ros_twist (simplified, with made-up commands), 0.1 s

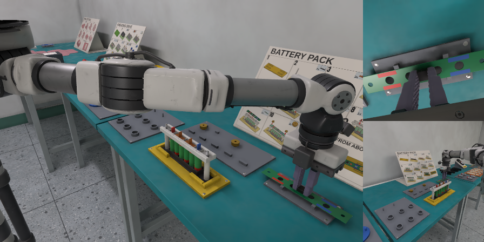R 702 -518 24, 1 0 -100, -1 -100 0, 15. Base. Camera 230 -702 409, 53 72 -45, 80 -59 -1

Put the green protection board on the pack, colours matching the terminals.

twist: {linear: {x: -0.032, y: 0.056, z: 0.080}, angular: {x: 0.00, y: 0.00, z: 0.00}}
gripper: {position: 0.010}
cmd_vel: {linear: {x: 0.000, y: 0.000}, angular: {z: 0.00}}
